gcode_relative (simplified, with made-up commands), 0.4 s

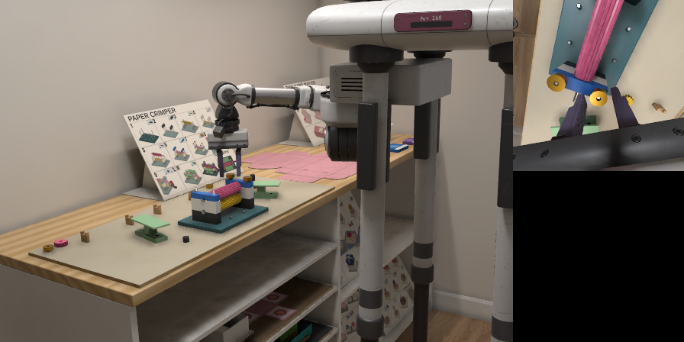R 652 -72 981, 0 -1 -100, 83 56 -1, 37. Base. Camera -369 1233 1381, 56 -79 -23, -82 -57 -4

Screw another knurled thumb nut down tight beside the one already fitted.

G91 G1 X-0.1 Y0.2 Z0.4 A0.1 B0.1 C49.8 S36.8
